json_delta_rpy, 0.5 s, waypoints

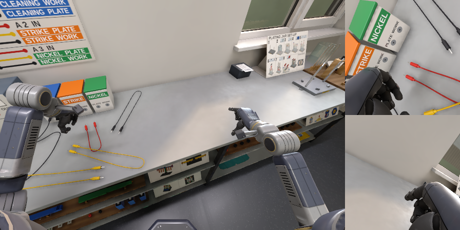R 535 -276 108, 47 15 -87, 88 0 48, 72, tips 15 -12 123, 16 105 124, 6 44 74, -10 40 66, -21 39 60. L 477 431 127, -21 26 -94, -98 -6 20, 10, tips 18 -30 107, 18 -65 108, 6 -44 74, -10 -41 66, -22 -40 59. Base. Head 0 46. Camera 113 0 582, 70 0 -72, 0 -100 0

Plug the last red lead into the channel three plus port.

{"right": {"position": {"x": 0.2, "y": 0.1, "z": -0.1}, "grip": 0.74, "thumb": {"thumb_x": -0.2, "thumb_y": 0.3, "thumb_z": 0.1}, "index": {"index_x": 0.1, "index_y": 0.2, "index_z": 0.4}, "middle": {"middle_x": 0.1, "middle_y": -0.1, "middle_z": 0.6}, "ring": {"ring_x": 0.4, "ring_y": 0.0, "ring_z": 0.6}, "little": {"little_x": 0.3, "little_y": 0.0, "little_z": -0.1}}, "left": {"position": {"x": 8.1, "y": -17.3, "z": -32.7}, "rotation": {"roll": -10.6, "pitch": -3.6, "yaw": 30.2}, "grip": 0.11, "thumb": {"thumb_x": 0.1, "thumb_y": 0.2, "thumb_z": 0.0}, "index": {"index_x": 0.0, "index_y": 0.5, "index_z": -0.1}, "middle": {"middle_x": -0.1, "middle_y": 0.2, "middle_z": -0.6}, "ring": {"ring_x": 0.0, "ring_y": 0.0, "ring_z": 0.1}, "little": {"little_x": 0.3, "little_y": 0.2, "little_z": -0.5}}, "base": {"forward": 0.0, "left": 0.2, "turn_left": 0.0}, "head": {"pan": 0.0, "tilt": 0.1}}
